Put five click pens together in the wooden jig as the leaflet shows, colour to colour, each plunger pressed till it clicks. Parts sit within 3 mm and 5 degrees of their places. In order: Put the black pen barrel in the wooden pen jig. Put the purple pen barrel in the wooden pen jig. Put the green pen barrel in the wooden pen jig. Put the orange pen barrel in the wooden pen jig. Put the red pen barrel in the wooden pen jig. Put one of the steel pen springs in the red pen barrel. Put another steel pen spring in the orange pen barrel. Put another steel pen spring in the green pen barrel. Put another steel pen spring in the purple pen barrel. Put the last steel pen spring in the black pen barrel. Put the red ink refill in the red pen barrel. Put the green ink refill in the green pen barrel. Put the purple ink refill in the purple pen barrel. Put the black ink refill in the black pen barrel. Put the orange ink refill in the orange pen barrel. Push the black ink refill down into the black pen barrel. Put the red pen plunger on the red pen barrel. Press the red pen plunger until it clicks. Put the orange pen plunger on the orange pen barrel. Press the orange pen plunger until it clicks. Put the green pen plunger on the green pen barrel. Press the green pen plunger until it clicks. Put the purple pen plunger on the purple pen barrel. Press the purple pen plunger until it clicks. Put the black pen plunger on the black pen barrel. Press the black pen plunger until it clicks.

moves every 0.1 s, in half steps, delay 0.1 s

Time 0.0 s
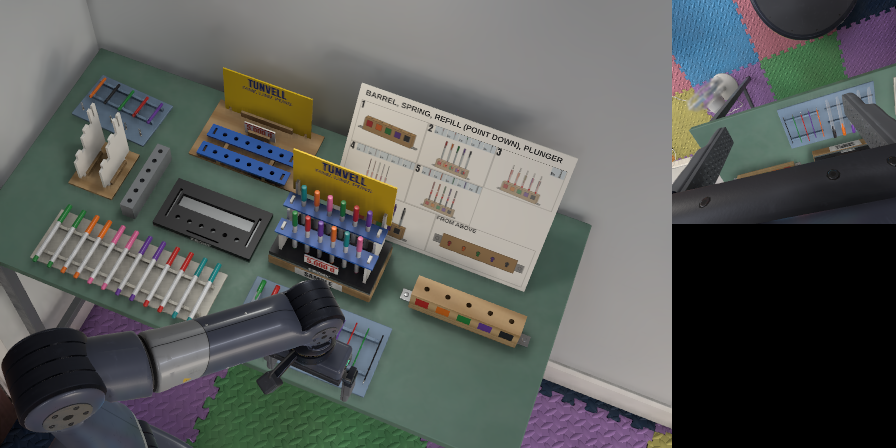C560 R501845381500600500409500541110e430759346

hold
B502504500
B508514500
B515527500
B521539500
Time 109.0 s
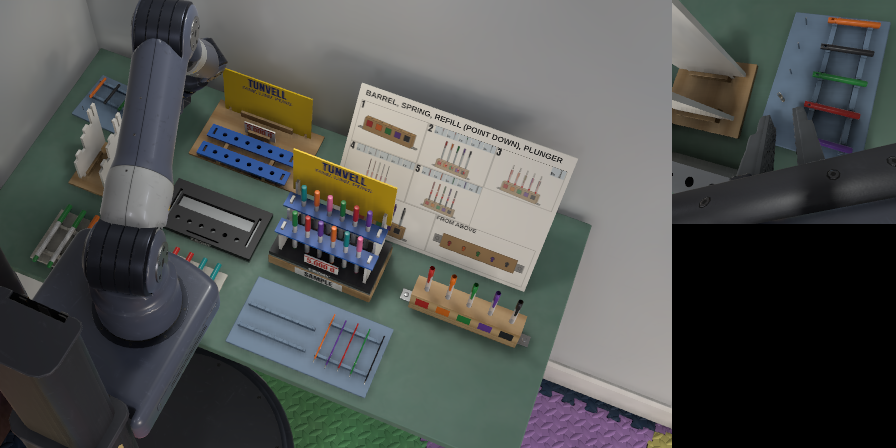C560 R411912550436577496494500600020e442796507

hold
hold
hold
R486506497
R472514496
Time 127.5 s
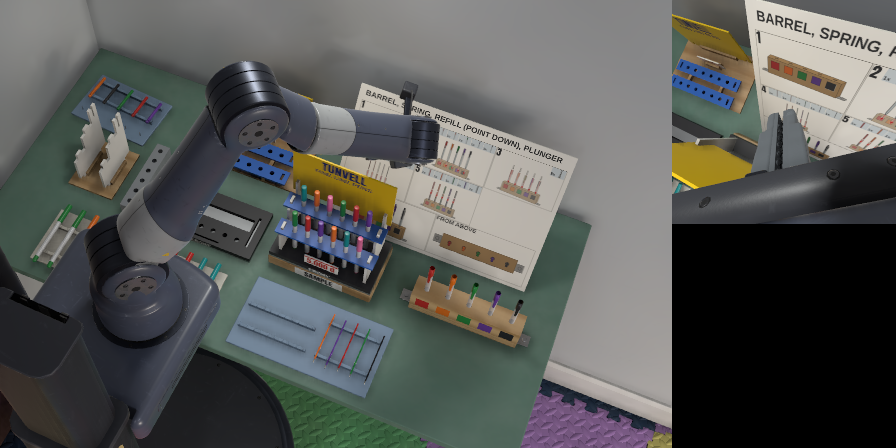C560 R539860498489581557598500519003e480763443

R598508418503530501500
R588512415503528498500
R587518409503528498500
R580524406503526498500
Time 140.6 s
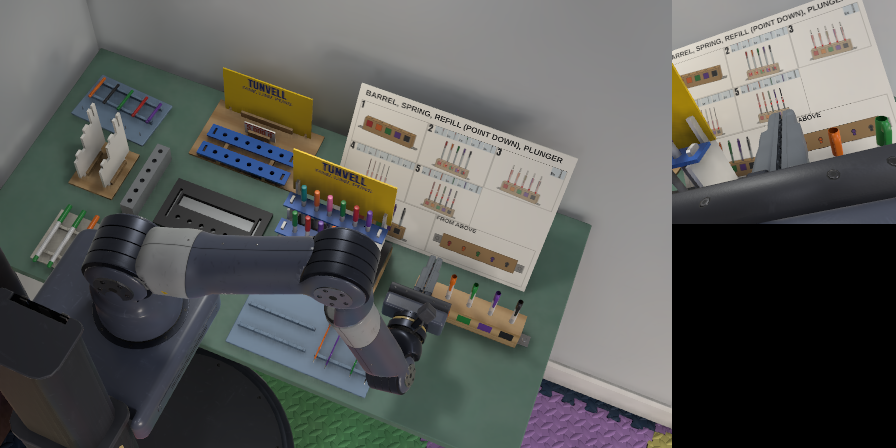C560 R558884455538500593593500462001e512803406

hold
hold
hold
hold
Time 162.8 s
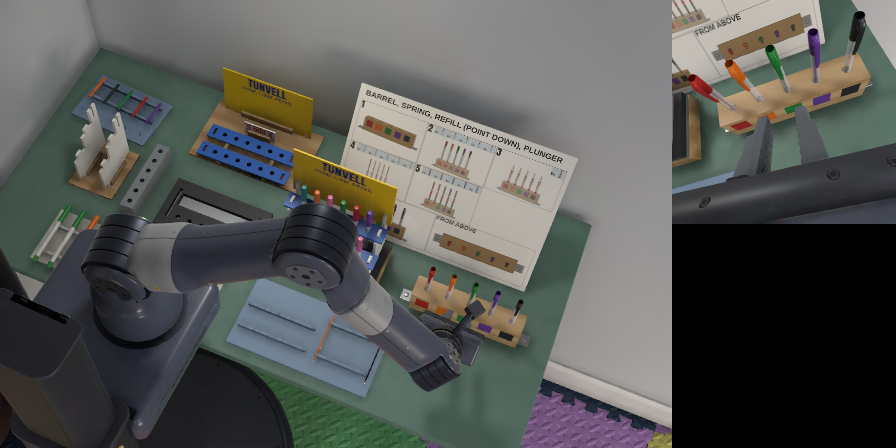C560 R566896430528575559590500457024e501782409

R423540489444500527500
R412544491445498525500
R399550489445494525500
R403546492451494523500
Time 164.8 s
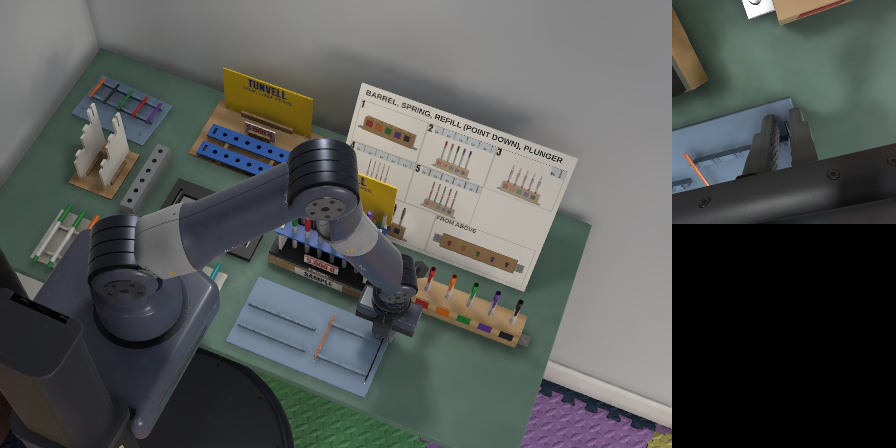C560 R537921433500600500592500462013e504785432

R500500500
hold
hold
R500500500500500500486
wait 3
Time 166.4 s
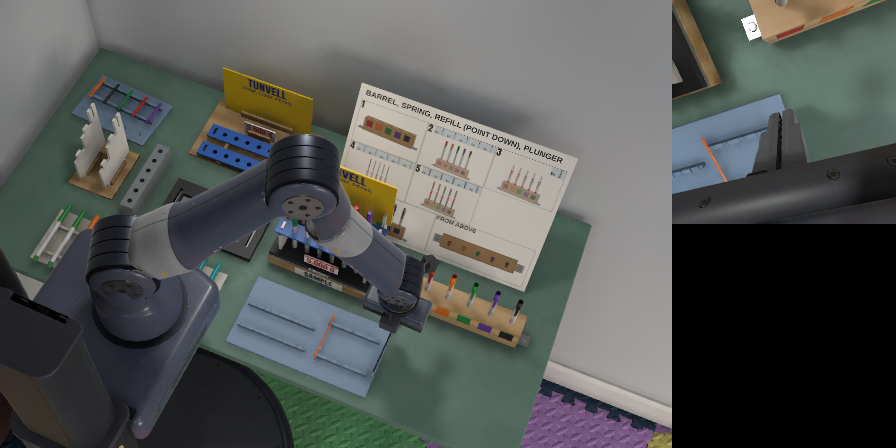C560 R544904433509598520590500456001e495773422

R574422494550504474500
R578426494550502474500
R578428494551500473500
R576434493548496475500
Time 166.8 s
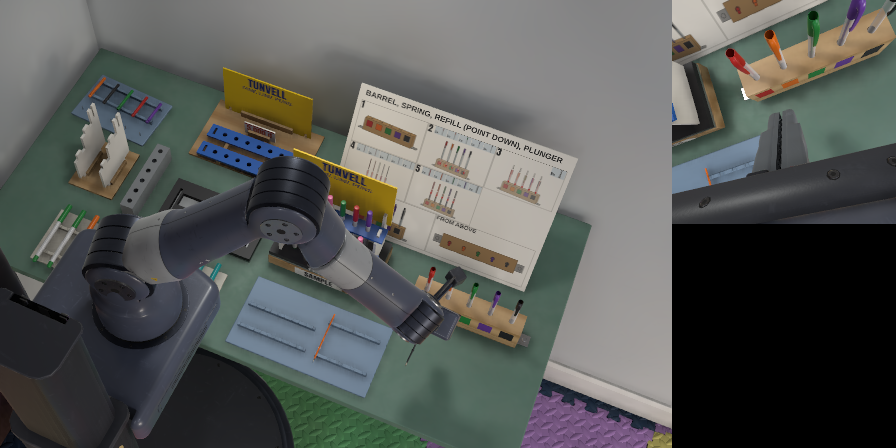C560 R560887432528580553588500453001e494774411

R568442496543496478500
R566444497543496478500
R566442497543496478500
R568440496546496479500
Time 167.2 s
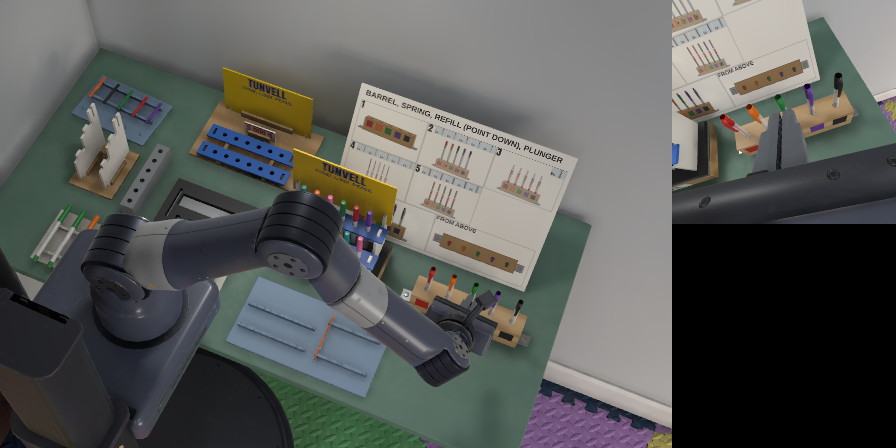C560 R576873430537554576590500456001e499783403

R572436495552494477500
R566442499552494477500
R555452506550494478500
R536474520537496484500
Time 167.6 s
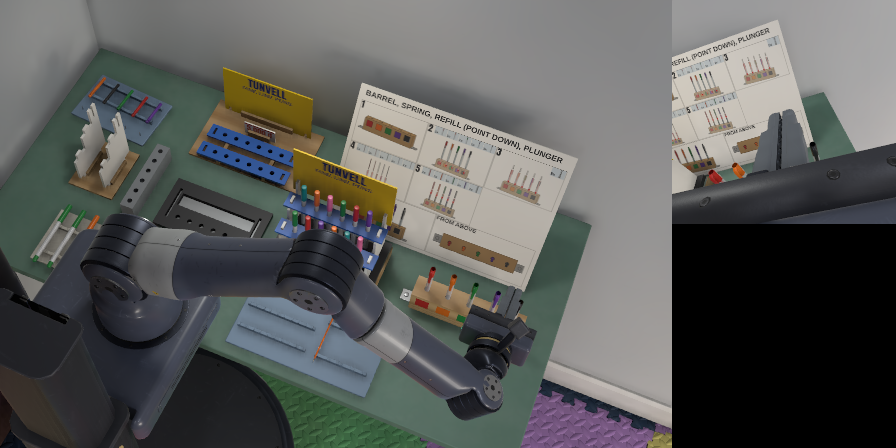C560 R590860429539517590592500460001e507799398

R522496531524498490500
R512504535511498495500
R508506528
R503504517
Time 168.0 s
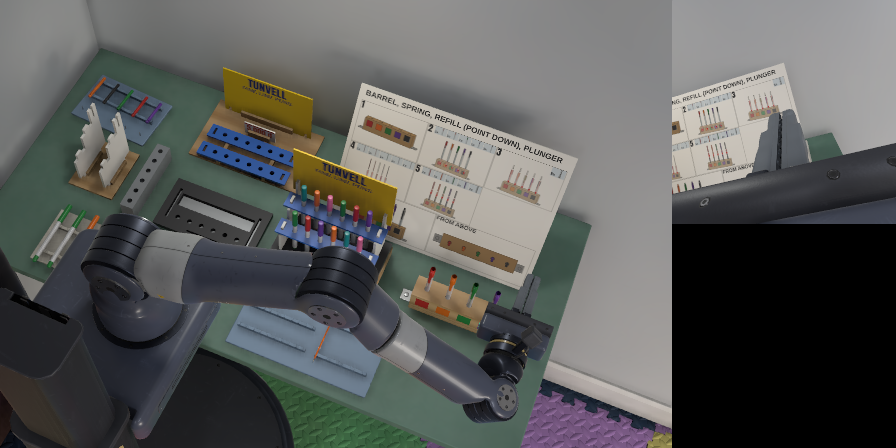C560 R596859435538500593593500462001e511806401

hold
hold
hold
R498510501
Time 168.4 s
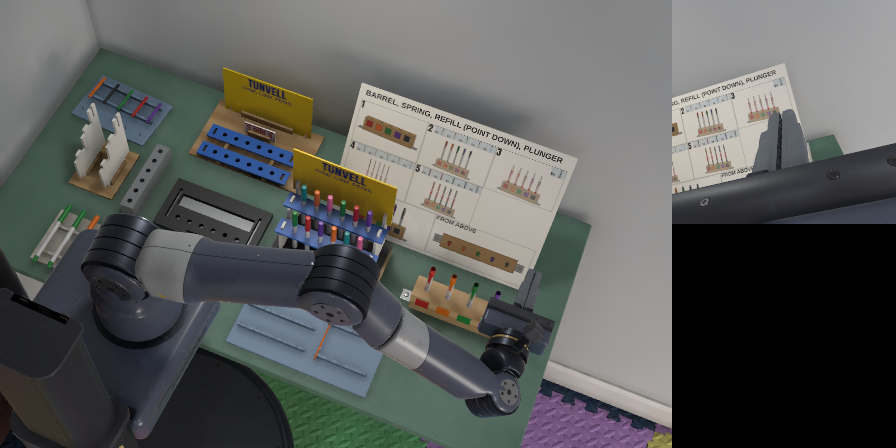C560 R596859436538500593593500462001e511806401

R499524503
R499540503
R498552501
R497562499
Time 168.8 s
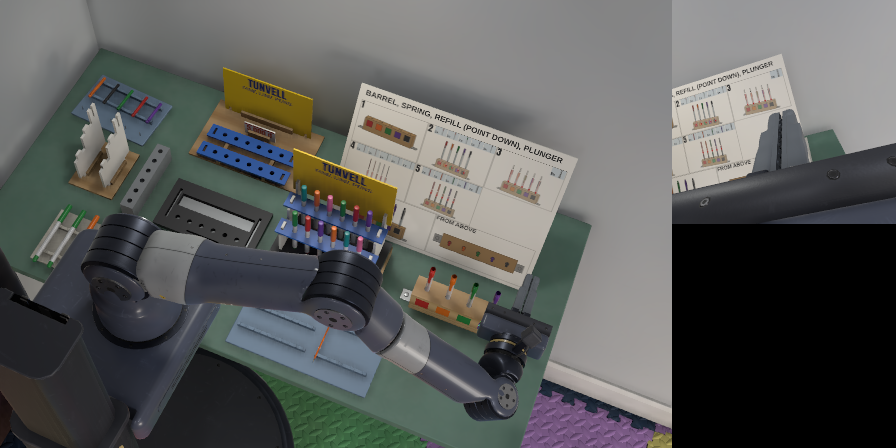C560 R596867436538500593593500462001e513812401

R497568499
R498562501
R498554501
R497538502
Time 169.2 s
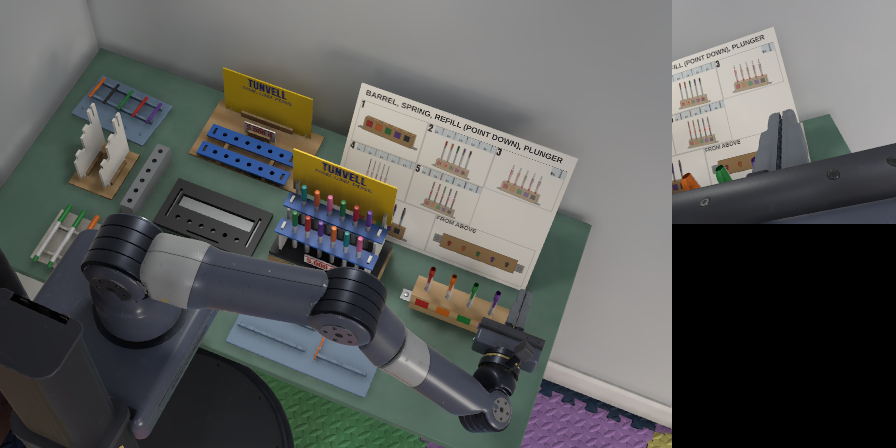C560 R596881436538500593593500462001e515823400

R498522501
R498510501
hold
hold
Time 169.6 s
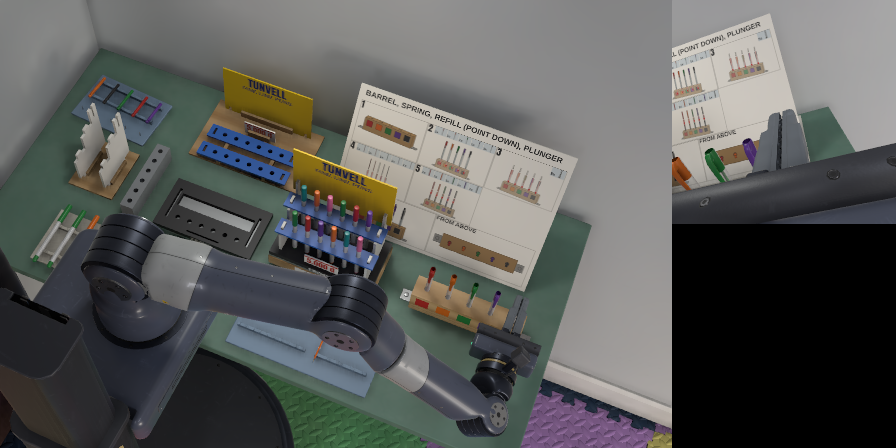C560 R596884436538500593593500462001e516826400

hold
hold
R498498501500500500512
hold
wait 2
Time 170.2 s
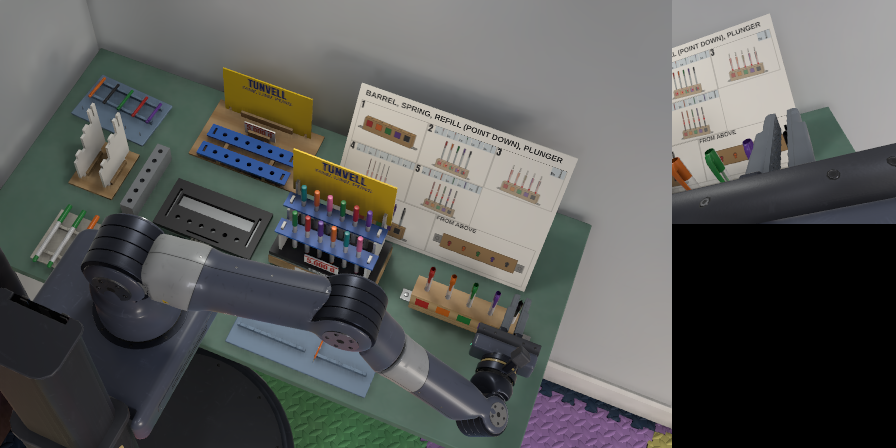C560 R596884436538500593593500462013e516826400

R498498497
R490494480
R480490463498500501511
R466492453490502504500
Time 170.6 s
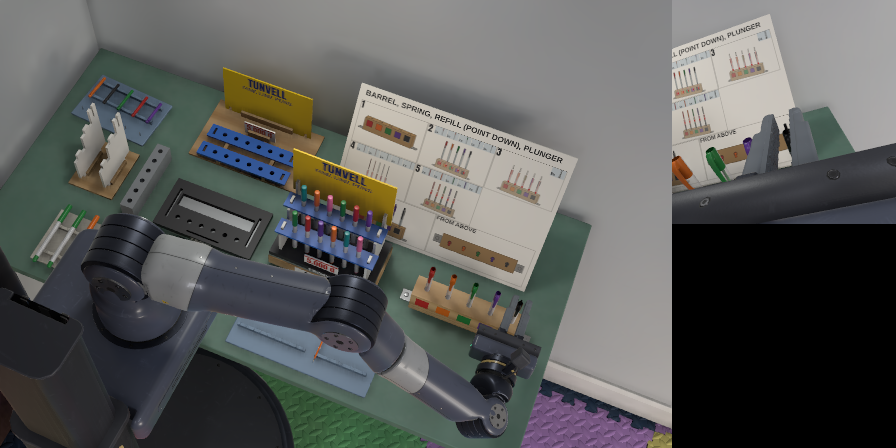C560 R595884433538500592592500462014e515824397

R455500457479502508500
R429516480465500515500
R403532503452500521500
R387542516445500522500
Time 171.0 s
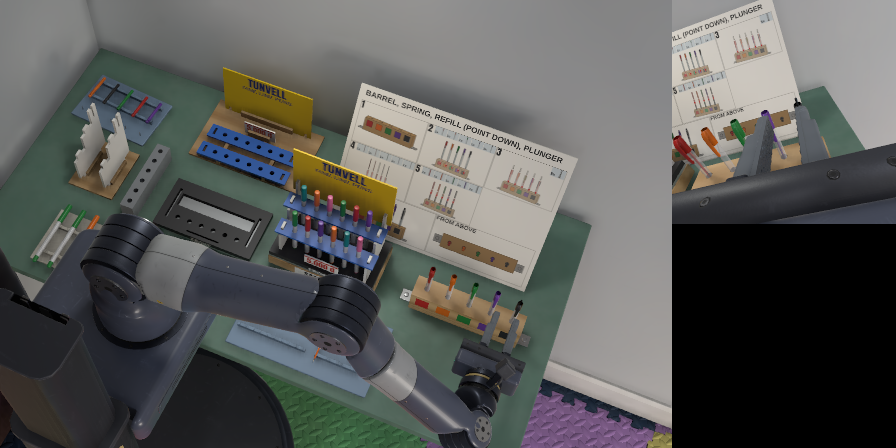C560 R583886427538522590592500461024e509805395

R382544519445498522500
R394540519450498522500
R405534517456498520500
R406534516456498520500
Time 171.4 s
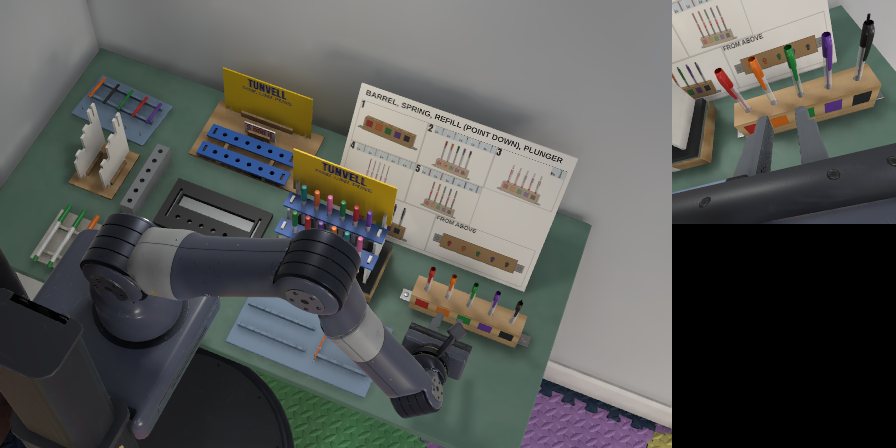C560 R557896431531562572592500461024e501786402

R397536516452498521500
R387538518448498523500
R377542517445500525500
R376540516445500522500
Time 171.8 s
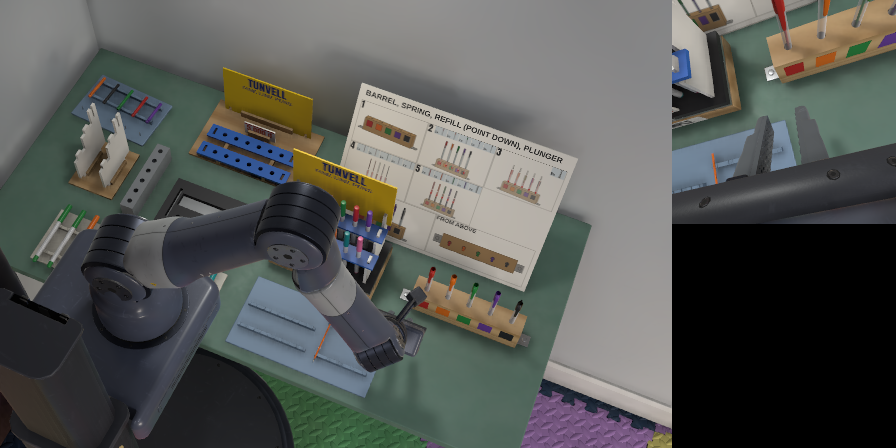C560 R533905434518588544592500461024e494774414

R380536515450500522500
R404528512461500517500
R439520507474500511500
R467510504487500506500
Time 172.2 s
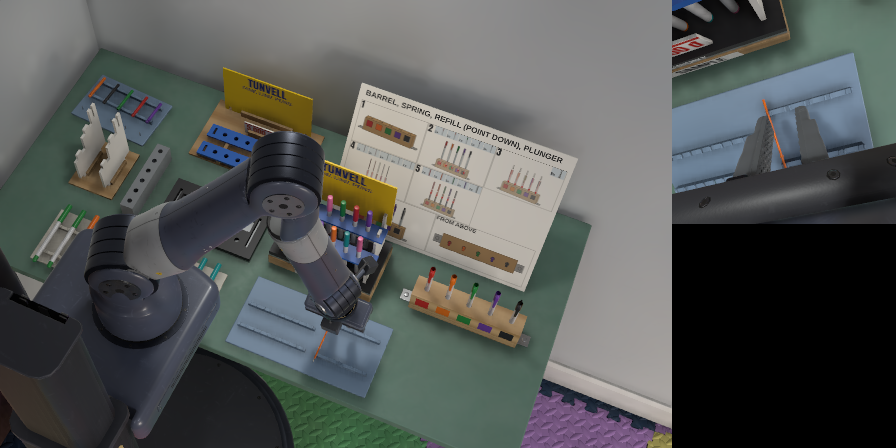C560 R513910436508598518592500461024e492770427

R488504503
hold
hold
hold
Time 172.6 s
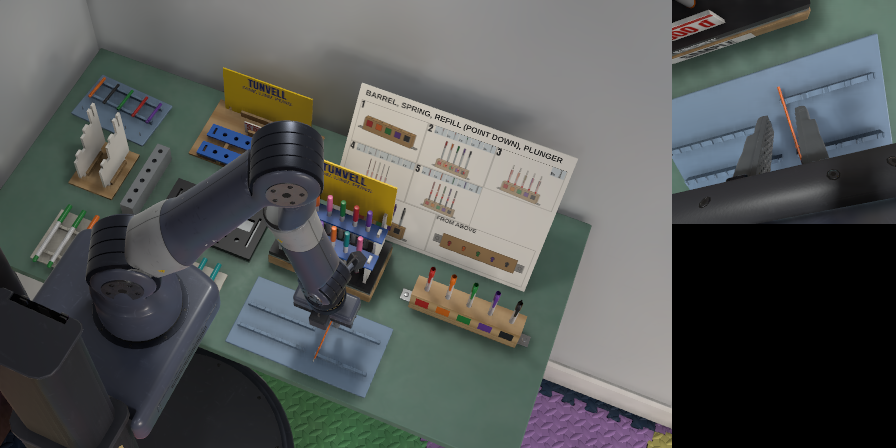C560 R511911436506599515592500461024e492771428

hold
hold
R502500499
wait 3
R504506514500500500489
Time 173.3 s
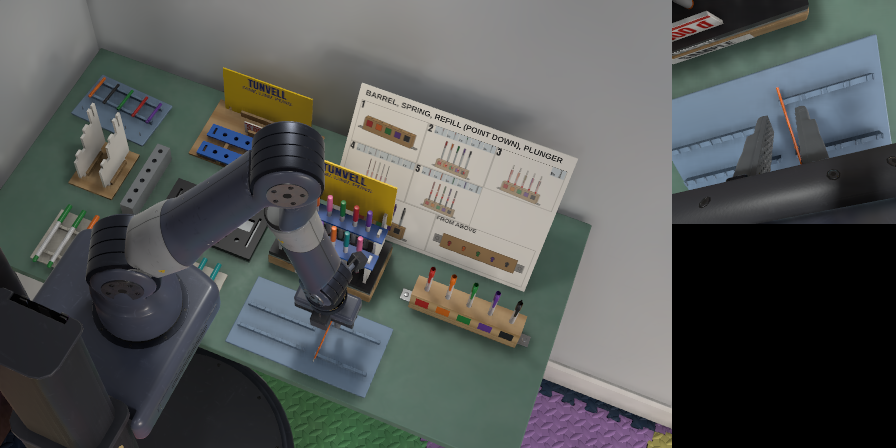C560 R511911436506599515592500461024e492771428

R511514529
R514524534
R511528529
R506528517
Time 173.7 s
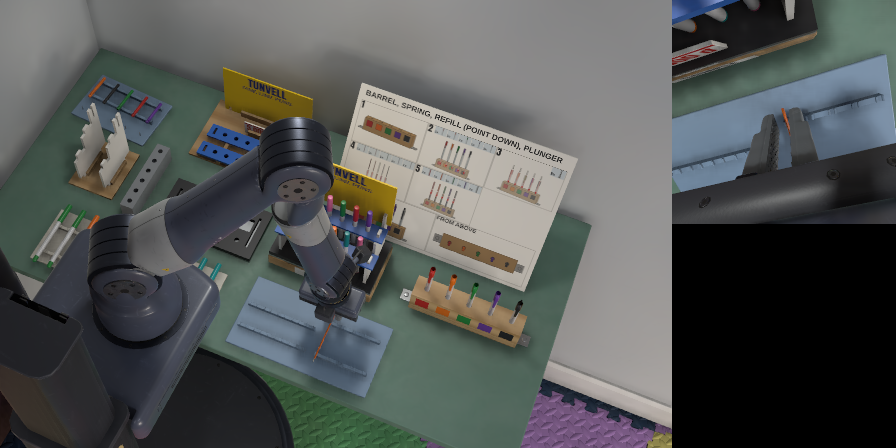C560 R514916442506599515592500461013e496775433

R501526506
R500516500
R500508500
hold
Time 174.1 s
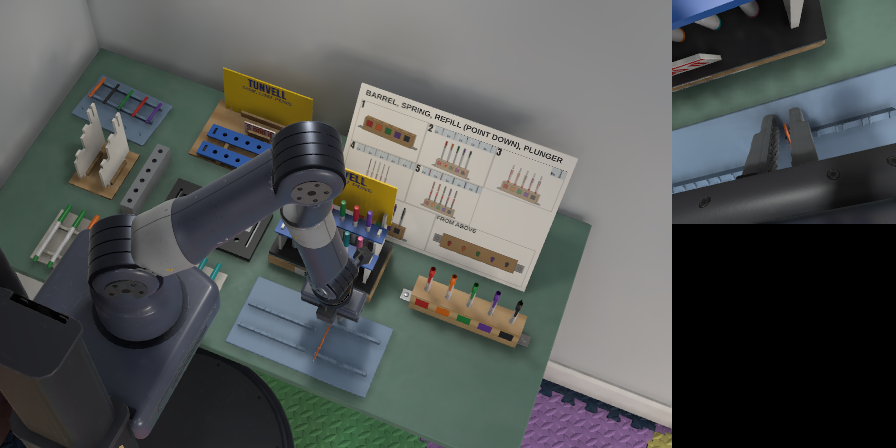C560 R514920443506599515592500461013e499779434

hold
hold
R499498498500500500487
hold
hold
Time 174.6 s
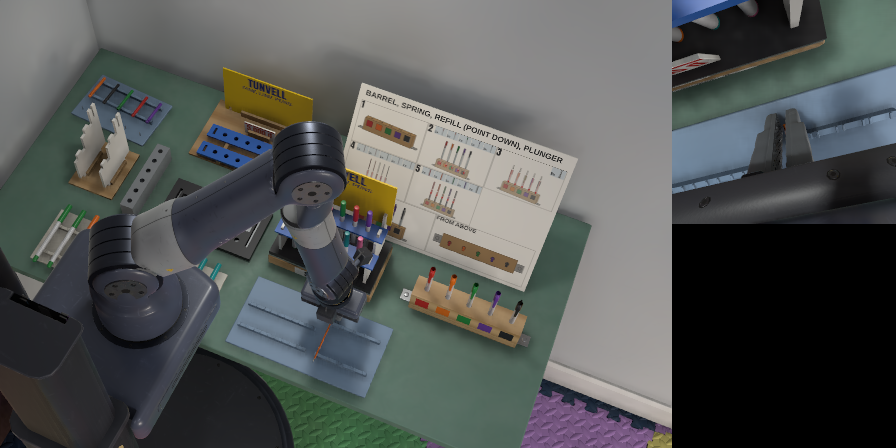C560 R514920443506599515592500461002e499779434

hold
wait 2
R500482500
R500462500
R507442500507502496500
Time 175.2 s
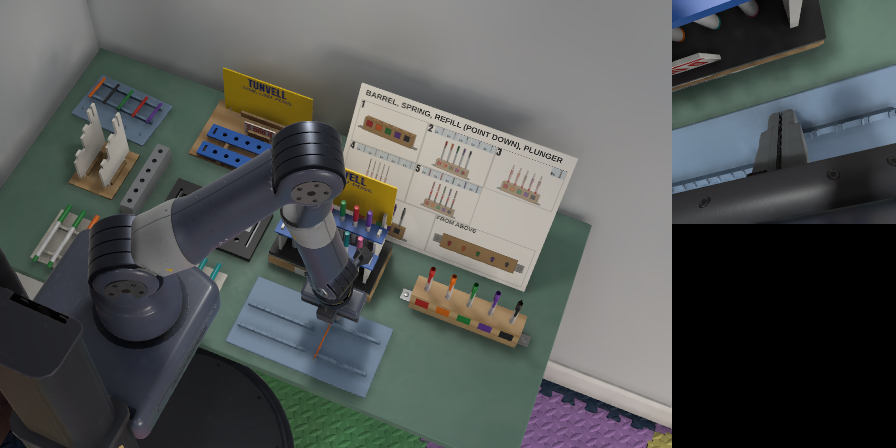C560 R514917443506599515592500461001e496775433

R520426502516504492500
R539414502532506487500
R559412501543506483500
R575416500549504477500
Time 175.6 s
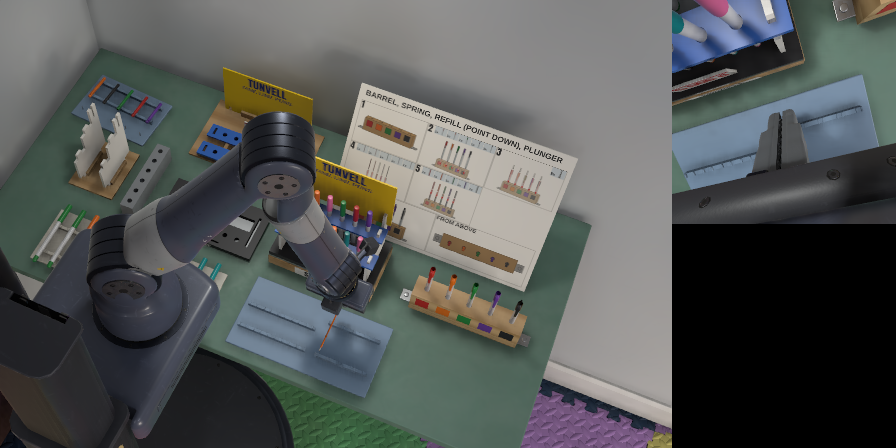C560 R522899444516592535590500457001e486765424

R580420500552500475500
R582426499551498476500
R578432497549500477500
R569438497546500479500
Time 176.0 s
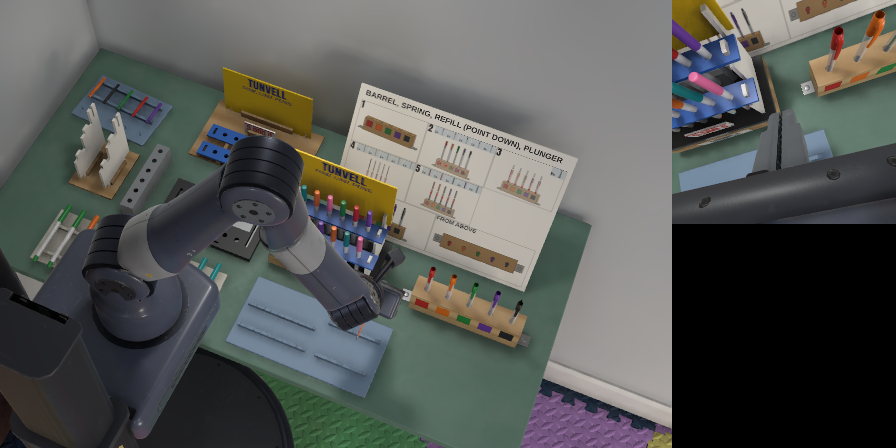C560 R537884443529573562591500458001e485766414

R566440497544498480500
R567440498546498479500
R570438499549498477500
R568436500554498476500
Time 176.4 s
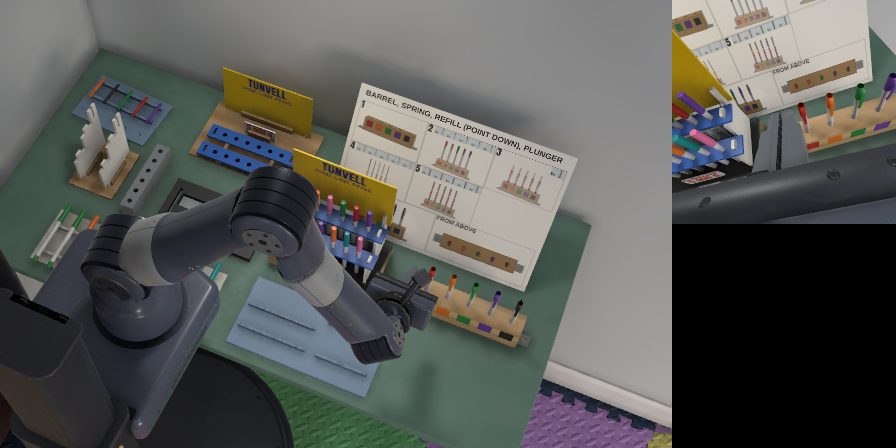C560 R552871443537543582591500458001e492773406

R561442500554498476500
R543456504554496476500
R527472509550496478500
R519488519540498485500
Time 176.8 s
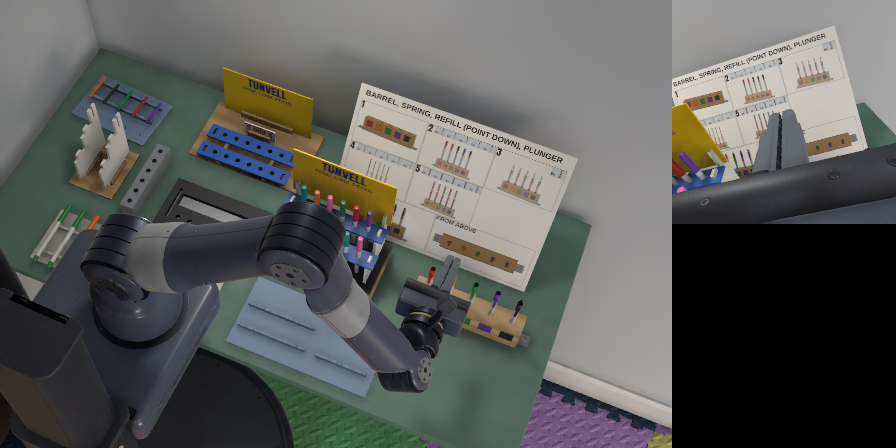C560 R564859443539503592592500461001e502787402

R513498529527498490500
R510504531513498494500
R508506528
R504504518
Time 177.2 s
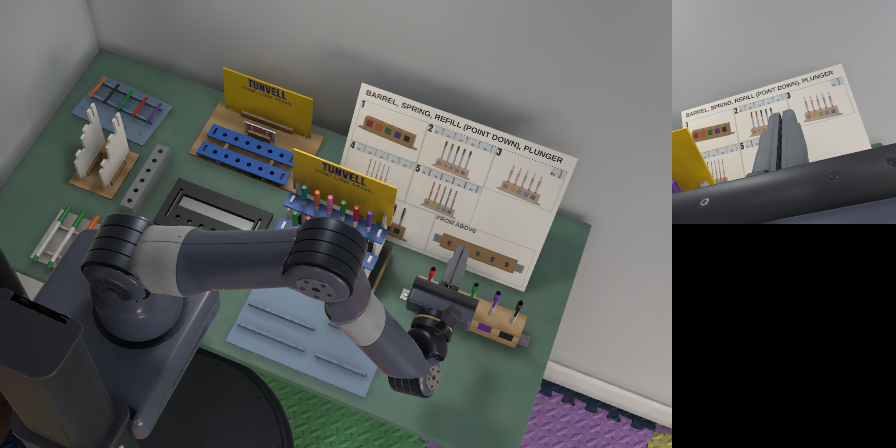C560 R567859448537485591593500462001e507794406

hold
hold
R497512499
R497526499
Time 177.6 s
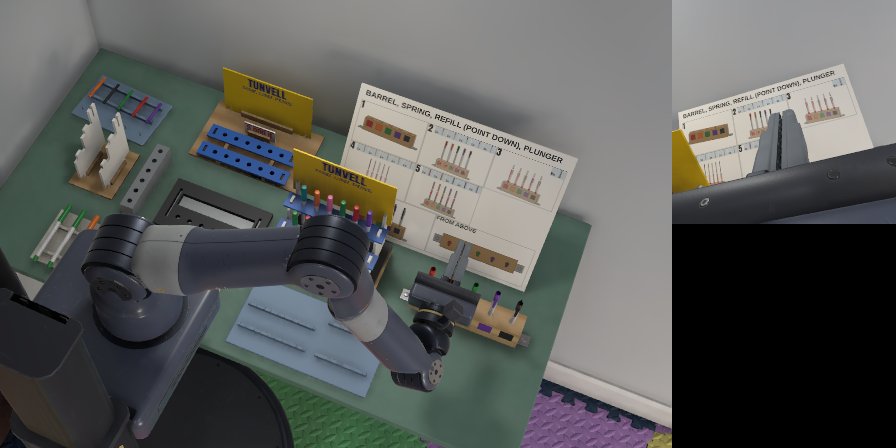C560 R567859449538485591593500462001e507795406

R497540499
R498550501
R498564501
R498570501
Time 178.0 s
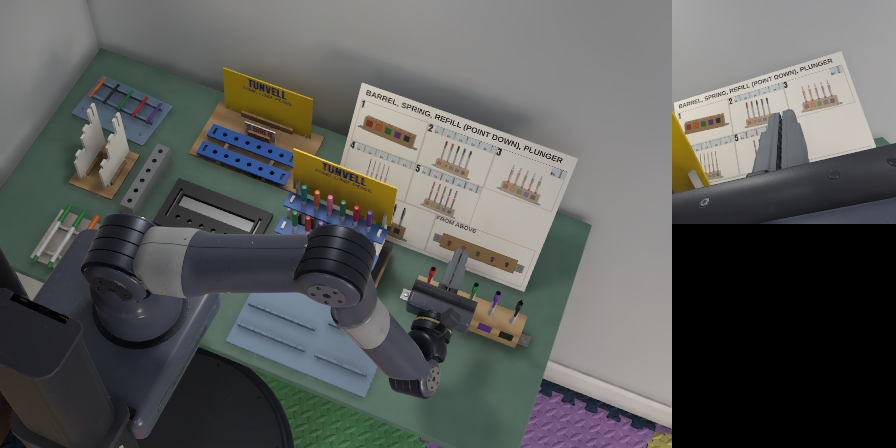C560 R567869449537485591593500462001e511804405

R498564501
R498554501
R498536501
R498524501
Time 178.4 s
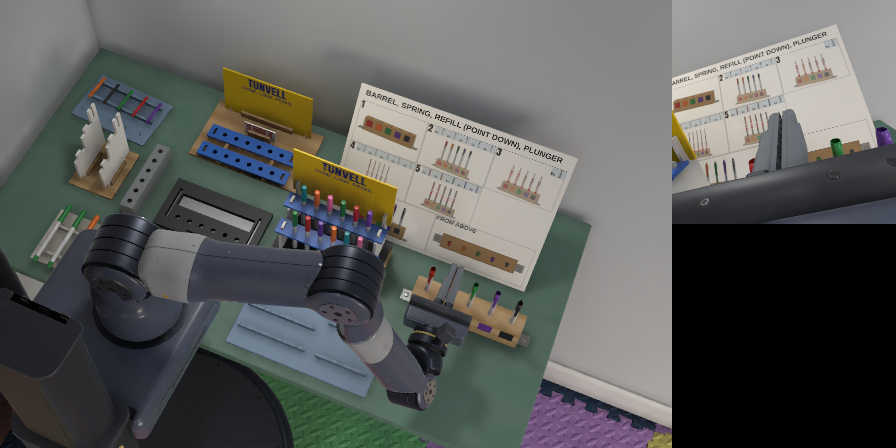C560 R567882449537485591593500462001e515814404

hold
hold
hold
hold
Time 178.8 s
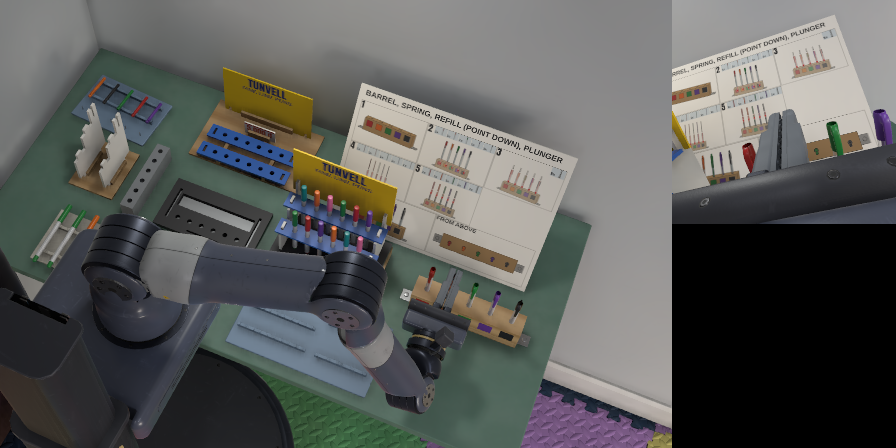C560 R567884449538485591593500462001e515815404

hold
hold
R500500500500500500512
hold
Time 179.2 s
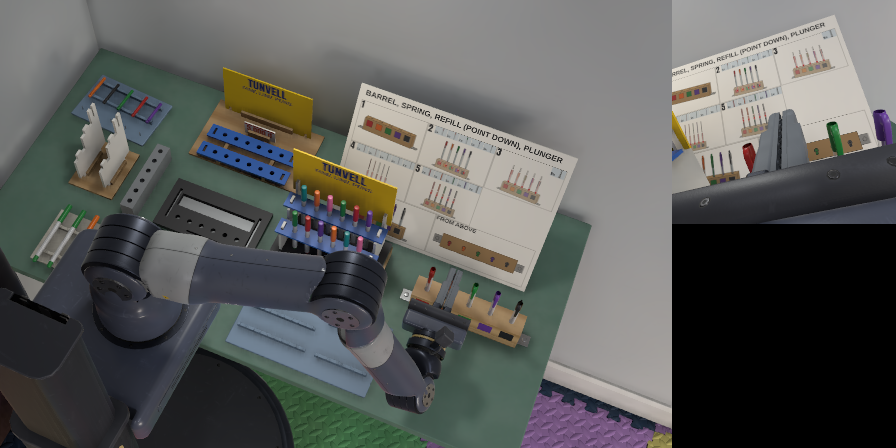C560 R567884449538485591592500462001e515815404

hold
hold
R496498498500500500515
R493496488
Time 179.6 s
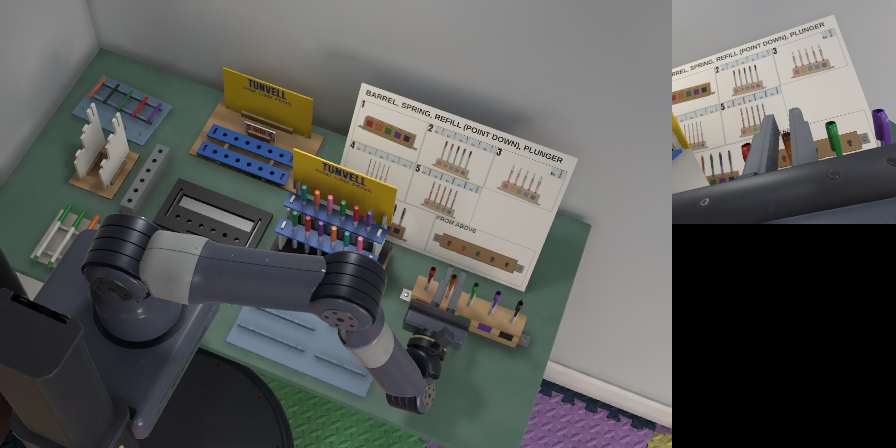C560 R568884449538485591593500462018e515815404

R488492477
R488490465
R491490459
R494492464
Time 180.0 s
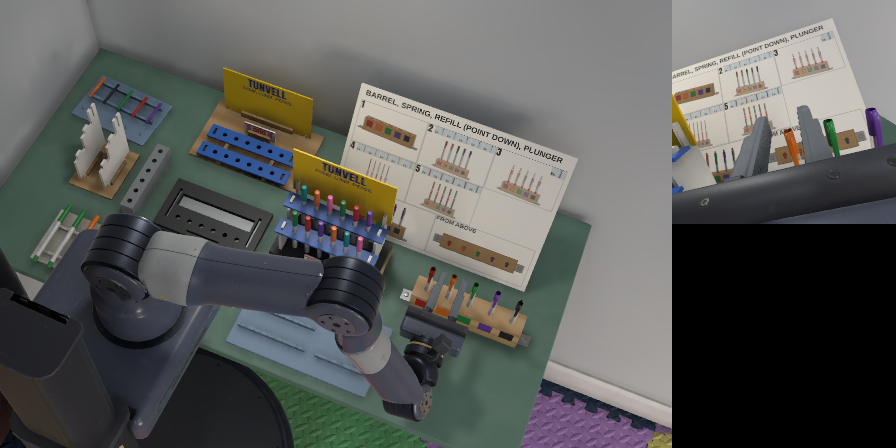C560 R566883443538485591592500462028e513814399

R497496476
R498498489
hold
hold
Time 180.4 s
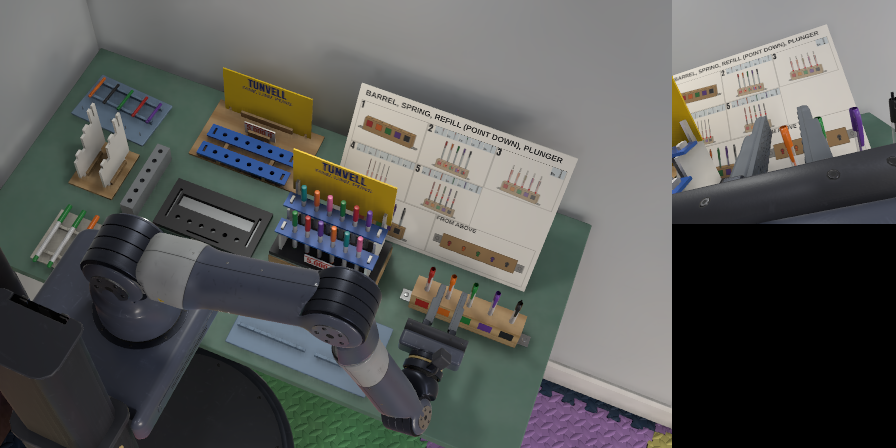C560 R565882439538485591593500462028e512814396

hold
R512498497498500501488
R531500490496500500500
R558502480490500504500
R580504474487502506500
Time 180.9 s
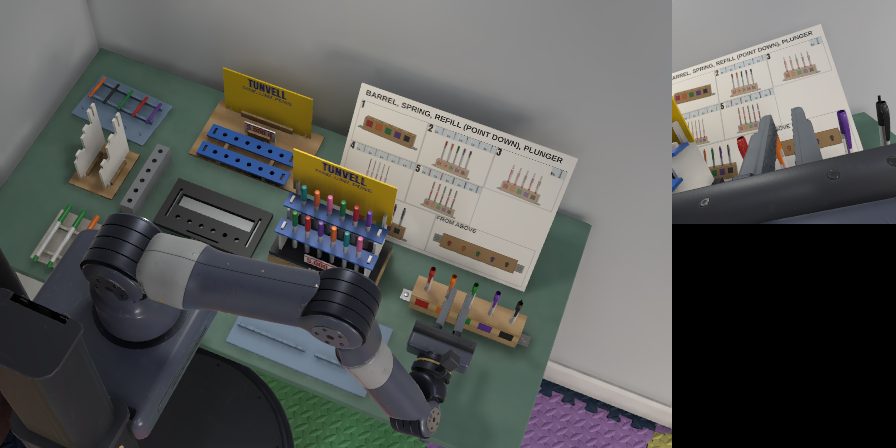C560 R572883436537489592593500462016e513816396

R590502470487502506500
R586504472487500506500
R568502477489500505500
R543500485492502503500
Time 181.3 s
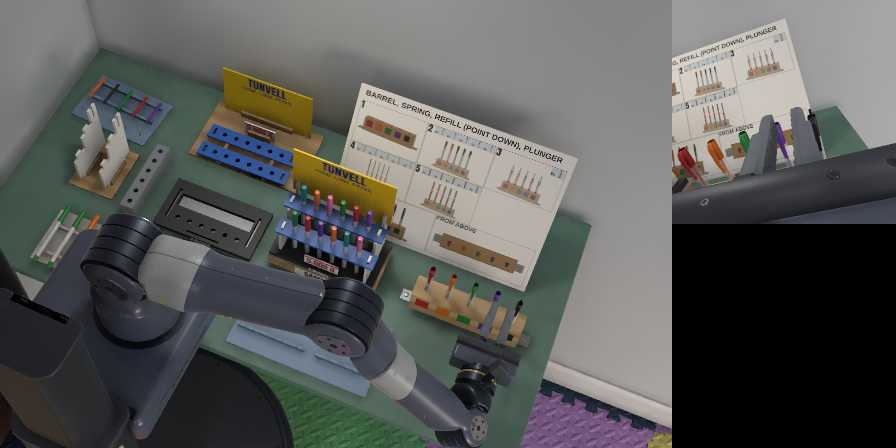C560 R590883430537499593593500463016e514823396

R520498495
hold
hold
hold
hold
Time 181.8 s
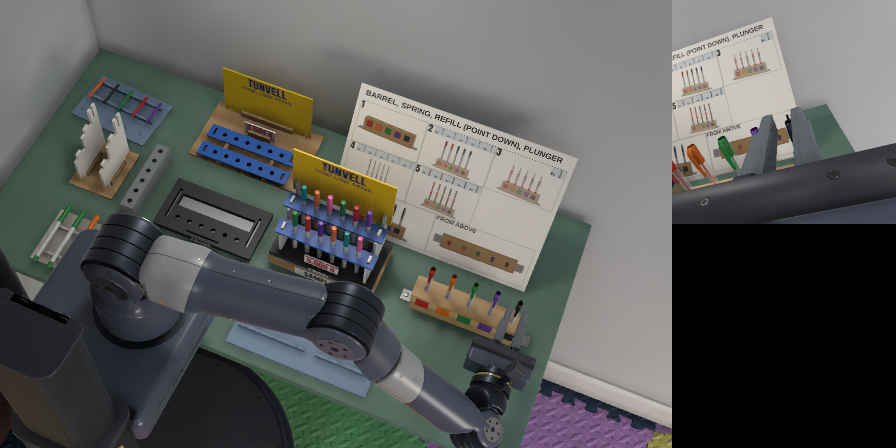C560 R593883430538500592592500462016e514824396

R501500509
R506500517
R511502529
R511502533
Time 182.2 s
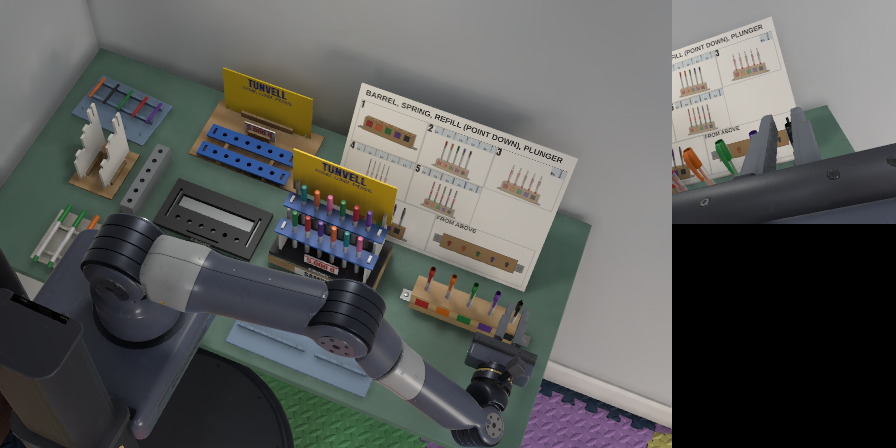C560 R595884433538500592592500462016e515825398

R510502531
R506500522
R502500511
hold
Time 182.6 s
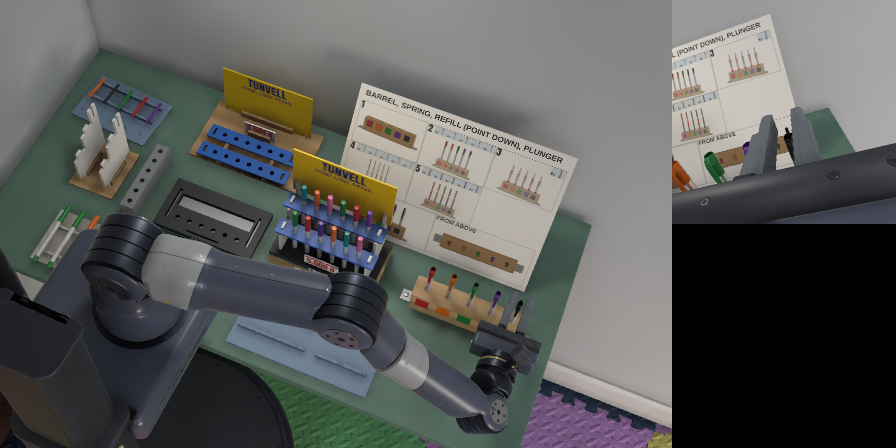C560 R596884438538500592592500462016e516826401

R498498501
R498498501500500500484
hold
hold
R498498501
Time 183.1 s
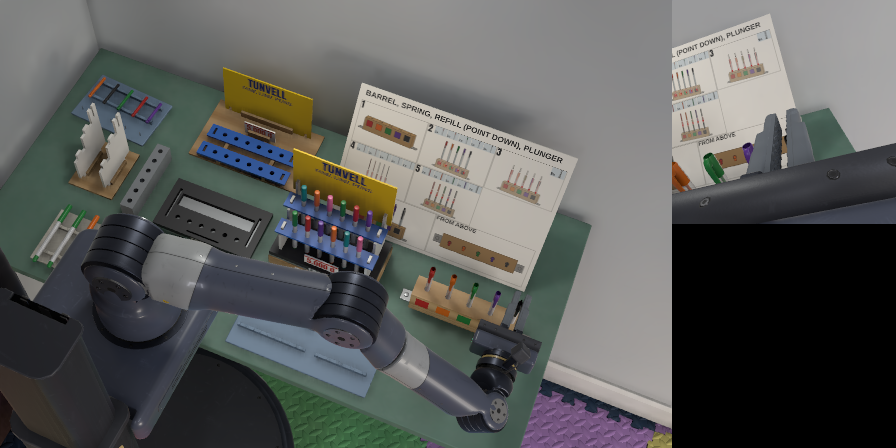C560 R596884438538500592592500462002e516826401

hold
hold
hold
hold
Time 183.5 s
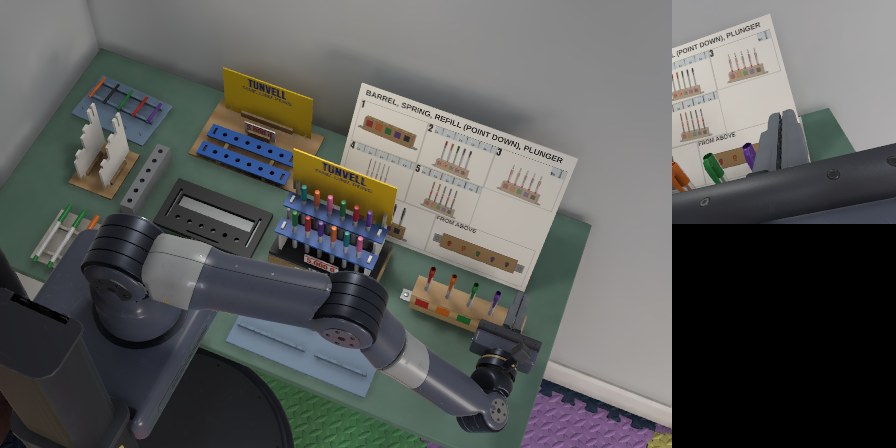C560 R597884438538500592592500462001e516826401

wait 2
R497494499
R497492499
R497492499503500498500
R498496501505500497500
R498500501503500498500
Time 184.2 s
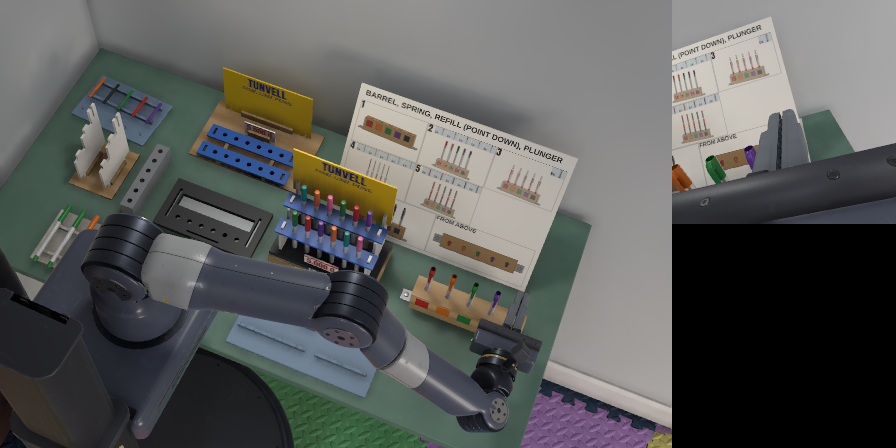C560 R596883438538498592592500462001e516826401

hold
R498498501495500503500
R498498501489500505500
R498498501490500504500
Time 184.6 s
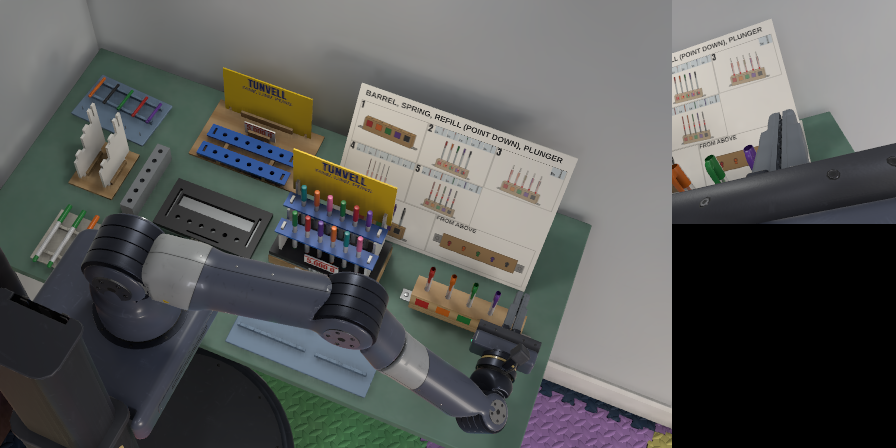C560 R596883438538500592592500462001e516824401

hold
R496498500502500499500
R494498501505500497500
hold
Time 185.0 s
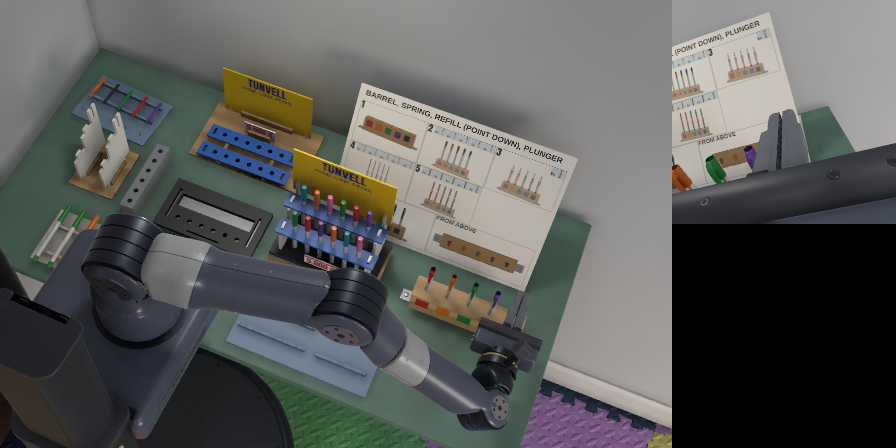C560 R596883438538502592592500462001e516824401

R498498501
R502498499
R506498499
hold
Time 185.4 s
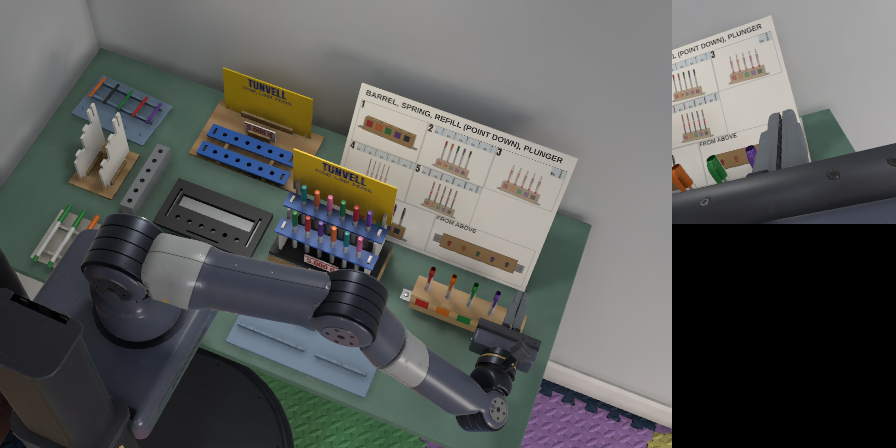C560 R597883438538500592592500462001e516825401

hold
R496500500
R494500501
hold
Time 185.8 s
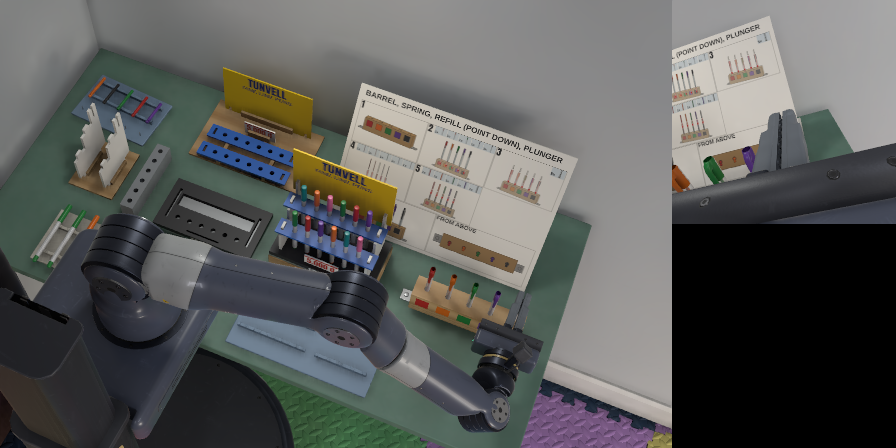C560 R597883438538500592592500462001e516825401

R498500501
R498502501
hold
hold
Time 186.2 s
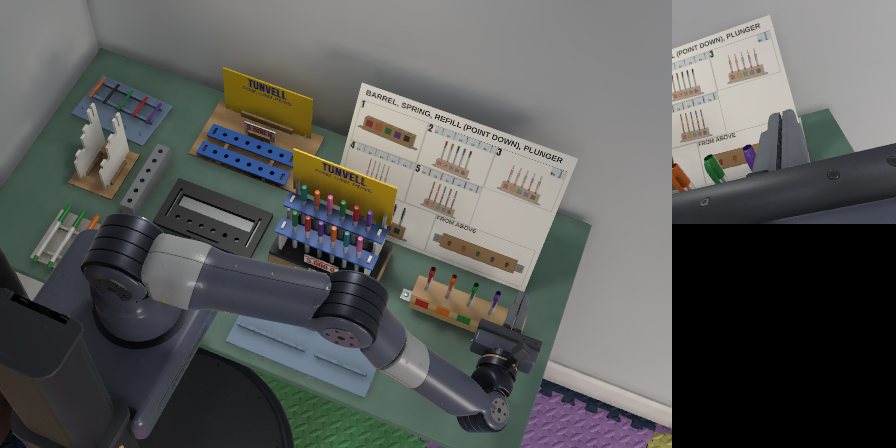C560 R597884438538500592592500462001e516825401

hold
hold
R501498502
hold
hold
